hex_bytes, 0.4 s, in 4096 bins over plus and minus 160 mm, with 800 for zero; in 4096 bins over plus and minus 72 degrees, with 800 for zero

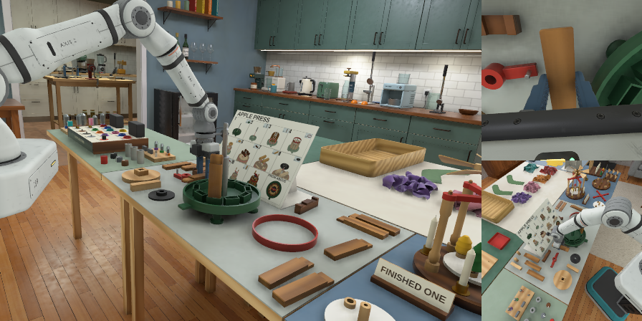R -107 371 1127, 3 100 -5, 71 -6 -71, 35. Base. Camera 428, 2 26 96, 100 -7 0

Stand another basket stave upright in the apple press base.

68B7C358252D74F54BC55800800800
